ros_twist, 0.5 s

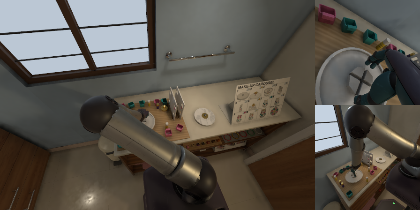R 512 158 62, 0 0 -100, 96 -30 0, 73, tips 15 2 125, 24 90 125, 6 91 125, -10 40 66, -21 40 59. Base. Head -11 52. Camera 15 141 853, 60 -12 -79, -20 -98 0

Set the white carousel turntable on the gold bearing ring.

twist: {linear: {x: 0.000, y: 0.000, z: -0.025}, angular: {x: -0.01, y: -0.02, z: -0.02}}
gripper: {position: 0.047}
thumb: {thumb_x: 0.000, thumb_y: 0.018, thumb_z: 0.000}
index: {index_x: 0.000, index_y: -0.015, index_z: 0.000}
middle: {middle_x: 0.000, middle_y: -0.017, middle_z: 0.000}
ring: {ring_x: 0.000, ring_y: 0.000, ring_z: 0.002}
little: {little_x: 0.000, little_y: 0.000, little_z: 0.000}
cmd_vel: {linear: {x: 0.000, y: 0.000}, angular: {z: 0.000}}
head: {pan: 0.00, tilt: 0.00}
